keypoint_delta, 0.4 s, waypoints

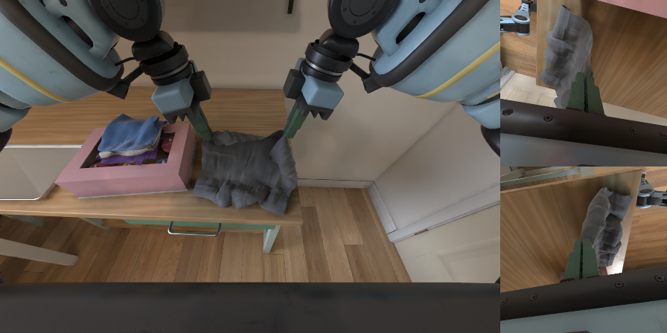R 86 236 282, -22 98 -1, 5 0 -100, 1. L -93 237 274, 22 98 0, -6 1 100, 2. Base. Head 0 52. Camera 402, 0 79 62, 100 0 0

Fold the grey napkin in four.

R499520530501500496501500505 L499521525501499498500500507 B500500500 E500500
